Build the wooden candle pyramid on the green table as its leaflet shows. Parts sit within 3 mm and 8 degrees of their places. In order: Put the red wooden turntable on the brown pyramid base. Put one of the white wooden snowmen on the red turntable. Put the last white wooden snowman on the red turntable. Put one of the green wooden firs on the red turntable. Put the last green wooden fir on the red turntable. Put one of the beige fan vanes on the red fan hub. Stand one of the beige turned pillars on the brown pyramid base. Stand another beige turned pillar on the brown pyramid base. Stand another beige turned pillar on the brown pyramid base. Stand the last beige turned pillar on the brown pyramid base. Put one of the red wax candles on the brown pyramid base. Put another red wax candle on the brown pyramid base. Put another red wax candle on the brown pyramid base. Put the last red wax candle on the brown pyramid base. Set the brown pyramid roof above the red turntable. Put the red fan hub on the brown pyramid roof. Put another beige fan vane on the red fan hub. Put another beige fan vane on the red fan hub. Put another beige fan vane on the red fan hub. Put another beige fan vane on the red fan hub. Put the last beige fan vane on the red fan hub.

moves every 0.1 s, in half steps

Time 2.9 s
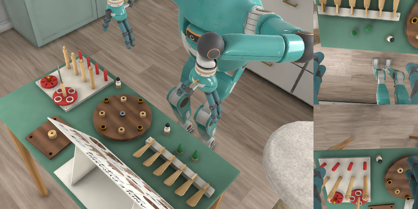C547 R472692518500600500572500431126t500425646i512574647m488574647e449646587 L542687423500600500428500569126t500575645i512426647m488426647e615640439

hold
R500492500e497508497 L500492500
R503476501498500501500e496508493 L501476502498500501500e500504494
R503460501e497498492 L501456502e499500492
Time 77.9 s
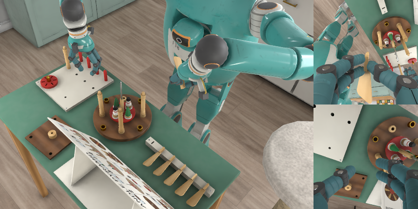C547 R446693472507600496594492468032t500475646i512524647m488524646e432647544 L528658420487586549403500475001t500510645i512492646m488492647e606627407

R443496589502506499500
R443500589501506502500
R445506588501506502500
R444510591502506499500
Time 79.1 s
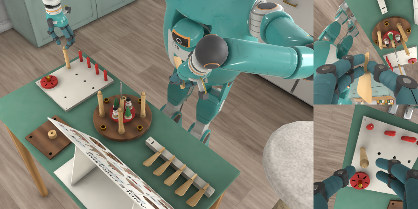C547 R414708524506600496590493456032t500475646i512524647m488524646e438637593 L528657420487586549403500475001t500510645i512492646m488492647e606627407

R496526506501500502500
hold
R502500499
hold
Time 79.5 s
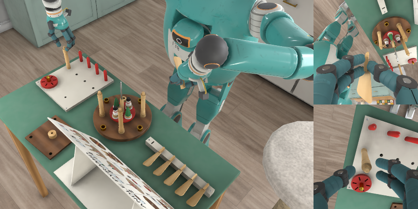C547 R414710524505600497590494456032t500475646i512524647m488524646e438638594 L528657420487586549403500475001t500510645i512492646m488492647e606627407

R499502498t500505500i500496500m500496500
R499510498t500513500i500488500m500489500
R500520500m500489500
R500526500t500506500i500493500m500489500
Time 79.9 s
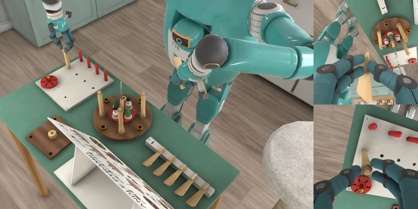C547 R414713524505600497590494456012t500486646i512514647m488515646e438639593 L528657420487586549403500475001t500510645i512492646m488492647e606627407

R500528500t500504500i500495500m500495500
R500524500t500503499i500498500m500499500
R500518500t500509497i500495498m500498499
R500512500t500512494i500492496m500495497
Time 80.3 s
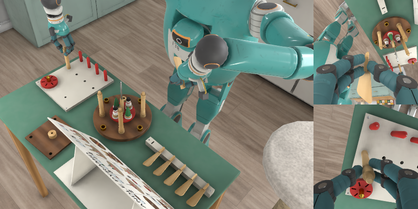C547 R414717524505600497590494456008t500488645i512513647m488513647e437640593 L528657420487586549403500475001t500510645i512492646m488492647e606627407

R500508500t500511495m500493497
R500506500t500510496i500491497m500492497
Rt500510496i500490497m500491497
Rt500511496m500490497
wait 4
R500502500t500510496i500491497m500491497
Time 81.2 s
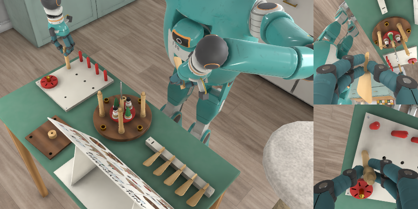C547 R414717524505600497590494456006t500489645i512512646m488513646e437641593 L528658420487586549403500475001t500510645i512492646m488492647e606627407

R500486500t500509496i500492497m500492497
R504466499
R520450485t500509497
R542446469t500508497
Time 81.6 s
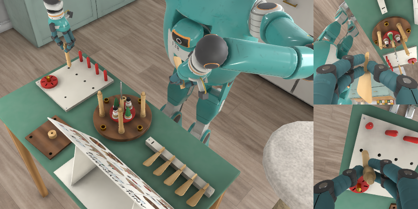C547 R417710522505600497590494456007t500489645i512512647m488513646e438639593 L528657420487586549403500475001t500510645i512492646m488492647e606627407

R562450452i500493497m500493497
R575458441
R581468435t500508497e482508451
R585474433t500507497i500494498m500494498
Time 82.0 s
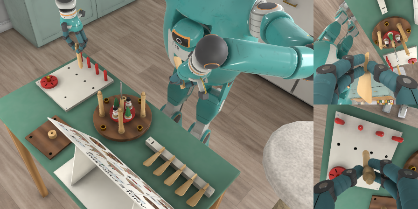C547 R433701509505600497590494456007t500489645i512512646m488513646e435640586 L528657420487586549403500475001t500510645i512492646m488492647e606627407

R587480433
R588488435
R589490432
R589494432
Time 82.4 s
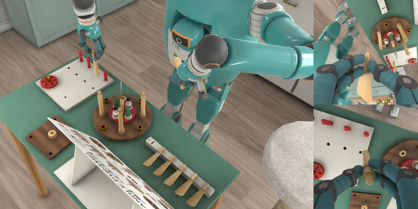C547 R452698494505600497590494456007t500489645i512512647m488513646e431644570 L528657420487586549403500475001t500510645i512492646m488492647e606627407

R589502432 Lm500509496
R589508432
R588516435499500498500e508520398
R579524440
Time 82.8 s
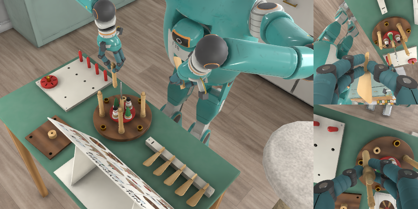C547 R471701480505600497590494456007t500489645i512512647m488513646e431650548 L528658420487586549403500475001t500510645i512492646m488492647e606627407

R559532455
R535532473
R516522490
R504508499
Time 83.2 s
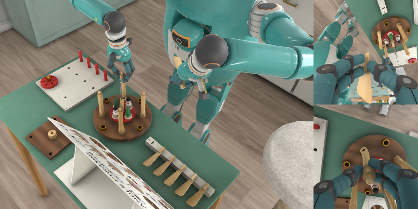C547 R478706474506600497590494456007t500489645i512512647m488513646e433654537 L528657420487586549403500475001t500510645i512492646m488492647e606627407

R500502500
hold
hold
R496508501
R494514502
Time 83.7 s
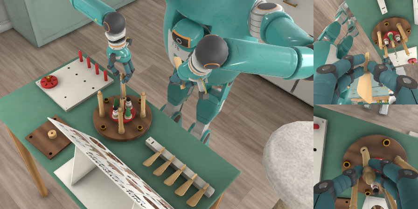C547 R477708475506600497590493456007t500489645i512512647m488513646e433655538 L528657420487586549403500475001t500510645i512492646m488492647e606627407

R496516501
R498514501
R500512500
R500512500
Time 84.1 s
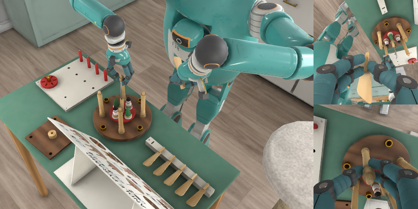C547 R477711475506600497590493456007t500489645i512512647m488513646e433656538 L528657420487586549403500475001t500510645i512492646m488492647e606627407

hold
hold
hold
R501506497503500501500t500503499i500497499m500497499
R503512497503500503500t500500501i500499500m500499500
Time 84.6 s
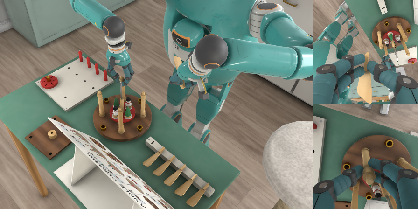C547 R477712475505600497590494456007t500488645i512512647m488513646e433657538 L528657420487586549403500475001t500510645i512492646m488492647e606627407

Rt500498500i500502500m500502500
Rt500497500i500503500m500503500
Rt500497499i500505500m500504500
R500502500t500491499i500508500m500508500
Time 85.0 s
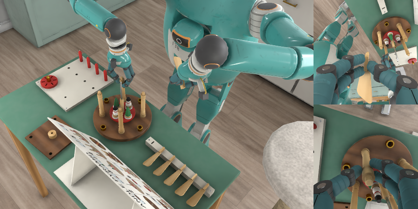C547 R477713474504600498590495456013t500485646i512515647m488516646e433657537 L528658420487586549403500475001t500510645i512492646m488492647e606627407

Rt500490500i500510500m500510500
Rm500507500
Ri500504500m500503500
Rt500498500
